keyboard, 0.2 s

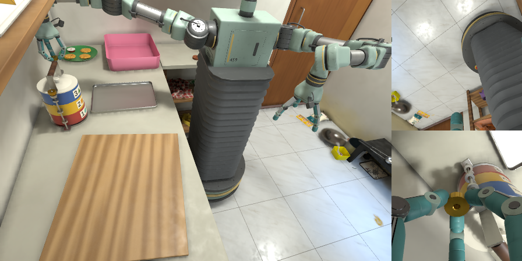R -576 490 916, 0 100 0, 67 0 -74, 21, tips 0 -18 146, 16 9 146, -17 10 146. L 438 495 639, 0 100 0, -98 0 -18, 142, tips 0 82 147, 71 -41 147, -71 -41 147. Base. Camera 732, 7 69 72, 99 -10 0

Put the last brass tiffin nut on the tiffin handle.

R> d4 f1 s20 x15
